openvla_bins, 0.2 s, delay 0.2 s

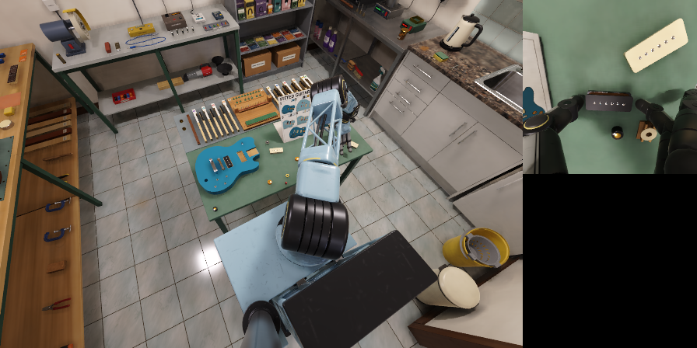R 491 -230 1380, 1 51 86, 38 79 -47, 91, tips 0 -58 176, 30 122 159, 0 56 178, -30 119 162. Camera 1118, 0 -49 -87

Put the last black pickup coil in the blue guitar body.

128 128 128 128 128 128 135 128 130 128 128 128 128 128 126 128 128 128 128
